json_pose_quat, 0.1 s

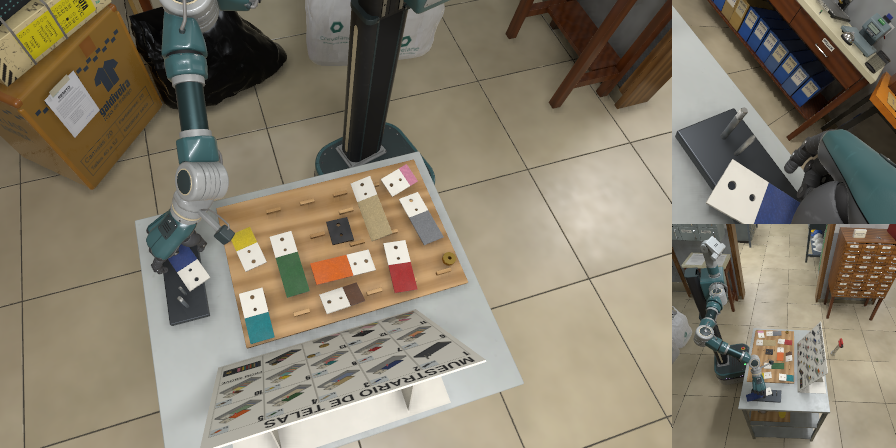R 250 -735 50, -1 -1 -100, 8 -100 1, 46, tips 15 4 123, 15 87 123, 6 44 74, -10 40 66, -22 39 59. Base. Camera 694 -665 946, -35 25 -90, 53 85 3
{"arm": {"position": [0.250, -0.735, 0.050], "rotation": [0.006, 0.999, 0.040, -0.006], "gripper": 0.046, "thumb": [0.015, 0.004, 0.123], "index": [0.015, 0.087, 0.123], "middle": [0.006, 0.044, 0.074], "ring": [-0.010, 0.040, 0.066], "little": [-0.022, 0.039, 0.059]}, "base": [0.000, 0.000, 0.000]}

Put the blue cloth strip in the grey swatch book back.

{"arm": {"position": [0.249, -0.731, 0.047], "rotation": [0.005, 0.998, 0.056, -0.006], "gripper": 0.038, "thumb": [0.015, 0.010, 0.114], "index": [0.015, 0.084, 0.115], "little": [-0.021, 0.039, 0.059]}}
